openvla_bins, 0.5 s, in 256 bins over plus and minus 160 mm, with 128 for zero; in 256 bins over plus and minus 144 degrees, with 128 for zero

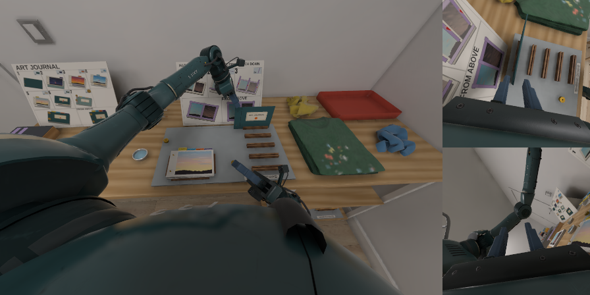R 49 54 423, -77 -61 -19, -17 -10 98, 36. L 68 -198 651, 50 54 68, 5 76 -65, 28. Base. Head 22 50. Camera 537, 0 -64 -77

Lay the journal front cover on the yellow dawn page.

128 128 128 128 128 128 84 150 152 158 128 128 127 65 128 128 128 128 128
